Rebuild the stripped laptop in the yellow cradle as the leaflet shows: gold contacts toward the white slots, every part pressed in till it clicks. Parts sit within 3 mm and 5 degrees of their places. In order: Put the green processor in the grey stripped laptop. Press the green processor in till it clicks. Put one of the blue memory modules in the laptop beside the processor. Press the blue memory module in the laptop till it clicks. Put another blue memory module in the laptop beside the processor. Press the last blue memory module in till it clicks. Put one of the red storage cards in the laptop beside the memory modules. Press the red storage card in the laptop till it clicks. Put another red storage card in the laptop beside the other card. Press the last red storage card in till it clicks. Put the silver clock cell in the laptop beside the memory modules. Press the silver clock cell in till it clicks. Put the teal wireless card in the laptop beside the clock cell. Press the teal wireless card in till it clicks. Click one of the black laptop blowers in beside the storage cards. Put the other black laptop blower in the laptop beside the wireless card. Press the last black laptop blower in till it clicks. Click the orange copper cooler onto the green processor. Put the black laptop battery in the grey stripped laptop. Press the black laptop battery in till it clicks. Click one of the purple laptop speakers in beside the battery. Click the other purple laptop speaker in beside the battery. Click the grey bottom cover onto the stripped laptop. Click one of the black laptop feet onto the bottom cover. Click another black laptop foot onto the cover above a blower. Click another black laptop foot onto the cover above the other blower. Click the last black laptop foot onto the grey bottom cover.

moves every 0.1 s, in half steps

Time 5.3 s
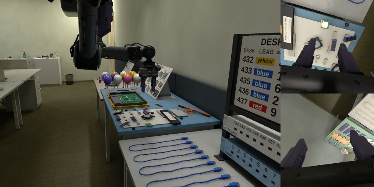C514 R477491343508574433561549562094e454515442 L514571532500600500406500466050e437517576

hold
hold
hold
hold
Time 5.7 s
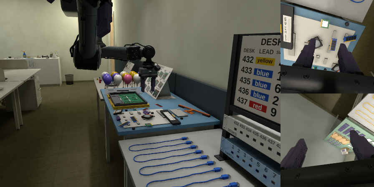C514 R477492344508574433561549562094e454515442 L514571533500600500406500466050e437517576

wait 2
R500504500 L500504500
R500514500e500514500 L500514500e500514500
R500528500e500530497 L500528500e501530502
R500540500e500540500 L500540500e500540500
